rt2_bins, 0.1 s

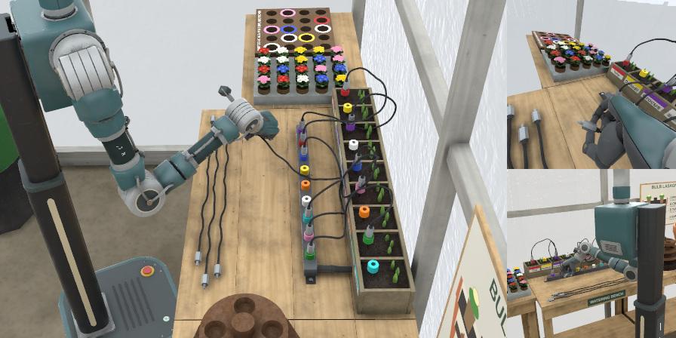R 497 -55 58, -9 37 -92, 97 25 0, 3, tips 18 34 106, 19 58 108, 7 45 63, -10 43 56, -22 42 51. Base. Camera -40 -1353 1192, 28 69 -67, 92 -40 -3

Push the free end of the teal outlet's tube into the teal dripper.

0 125 119 132 122 124 129 255 128 128 128 128 128 128 128 128 128 128 128 128 128 128 128 128 128 128
